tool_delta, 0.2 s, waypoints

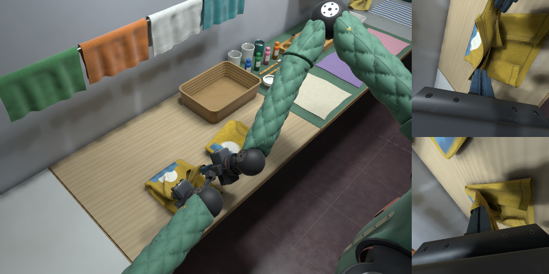R 13 936 760, -64 67 37, 37 69 -63, 2. L -73 933 654, -43 69 58, 59 70 -40, 3. Base. Camera 1027, 1 71 70, 100 -2 0

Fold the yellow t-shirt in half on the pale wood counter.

R504522499504500500503 L497524500504500500503 B500500500
